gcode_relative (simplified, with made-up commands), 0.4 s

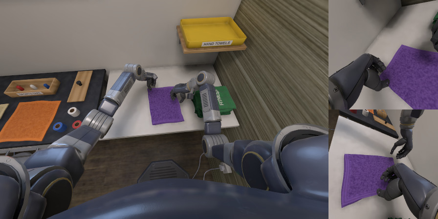R 514 -133 893, -8 4 -100, 58 82 -2, 30, tips 15 24 124, 21 69 126, 4 69 125, -13 70 122, -28 72 109. L 646 19 885, -11 -6 -99, -88 47 7, 30, tips 15 -24 124, 21 -70 125, 4 -69 125, -13 -70 121, -28 -72 110. Base. Head -6 60. Camera 101 -7 1511, 49 -5 -87, -11 -99 0

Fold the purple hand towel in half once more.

T1 G91 G1 X48.6 Y-1.3 Z-4.5 A0.4 B1.0 C-9.7 S30.6
T2 G91 G1 X18.3 Y8.7 Z-17.9 A-1.1 B-0.3 C9.7 S30.5
